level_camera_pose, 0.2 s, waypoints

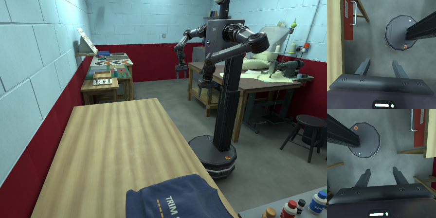R 179 480 1765, 5 98 -17, -96 0 -28, 65. L 301 479 1276, -7 98 16, 96 2 29, 64. Base. Camera 1463, 0 42 91, 100 0 0
R545620691505598483404500472065 L575620569493598516596502529064 B500500500

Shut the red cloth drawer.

done
